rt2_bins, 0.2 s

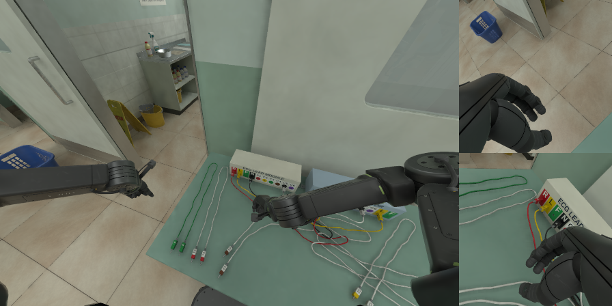R 374 -101 130, -15 14 -98, 98 10 -14, 19, tips 12 23 105, 20 55 105, 5 55 106, -8 34 55, -18 33 49. L 433 310 172, 1 -30 -95, -48 -84 26, 19, tips 12 -23 104, 20 -55 105, 5 -55 105, -8 -34 55, -18 -32 50. Base. Camera 135 1 693, 70 0 -71, 1 -100 0

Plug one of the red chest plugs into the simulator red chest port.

0 122 148 124 128 125 155 193 128 128 128 128 128 128 128 128 128 128 128 128 128 128 128 128 128 128 128 128 128 194 128 128 128 128 128 128 128 128 128 128 128 128 128 128 128 128 128 128
